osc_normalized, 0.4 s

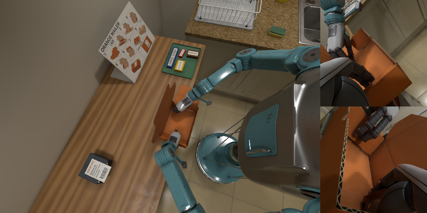R 486 -79 918, 30 1 -95, 56 81 19, 0, tips 14 43 123, 21 54 125, 5 54 126. L 450 118 940, 0 6 -100, 2 100 6, 52, tips 16 -17 124, 21 -83 126, 4 -85 125. Base. Camera 434 241 1762, 18 -34 -92, -95 -31 -7

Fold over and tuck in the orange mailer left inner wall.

[0.000, 0.000, 0.000, 0.000, 0.000, 0.000, 1.00, 0.000, 0.000, 0.000, 0.000, 0.000, 0.000, 0.000, 0.000, 0.000, 0.012, -0.032, -0.005, 0.011, 0.001, -0.003, 0.16, 0.000, -0.030, -0.006, 0.003, 0.025, -0.006, 0.000, 0.022, -0.003, 0.000, 0.000, 0.000]
